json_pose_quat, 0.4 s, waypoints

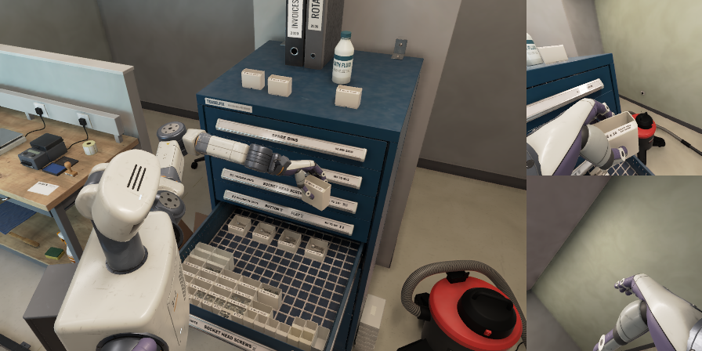R 244 -395 1001, 71 71 -6, 70 -67 25, 96, tips 15 -12 123, 21 106 124, 4 106 125, -13 107 122, -28 104 102. L 514 383 531, 48 -28 -83, -77 -58 -25, 37, tips 15 -19 124, 21 -72 125, 4 -69 125, -13 -67 122, -28 -90 109. Base. Camera 294 -518 1277, 5 80 -60, 100 -7 -2
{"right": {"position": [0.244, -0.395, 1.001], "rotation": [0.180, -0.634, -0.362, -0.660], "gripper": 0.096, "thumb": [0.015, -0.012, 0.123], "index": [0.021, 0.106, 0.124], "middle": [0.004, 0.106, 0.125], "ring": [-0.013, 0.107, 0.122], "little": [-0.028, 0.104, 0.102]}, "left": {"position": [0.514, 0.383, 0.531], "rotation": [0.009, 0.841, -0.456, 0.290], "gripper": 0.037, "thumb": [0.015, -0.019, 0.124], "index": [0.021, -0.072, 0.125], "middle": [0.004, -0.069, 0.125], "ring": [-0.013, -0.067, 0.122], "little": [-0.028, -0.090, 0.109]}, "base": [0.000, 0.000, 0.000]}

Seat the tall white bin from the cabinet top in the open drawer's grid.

{"left": {"position": [0.500, 0.335, 0.383], "rotation": [-0.005, 0.868, -0.404, 0.289], "gripper": 0.023, "thumb": [0.016, -0.037, 0.121], "index": [0.021, -0.062, 0.123], "middle": [0.004, -0.065, 0.123], "ring": [-0.012, -0.064, 0.121]}}
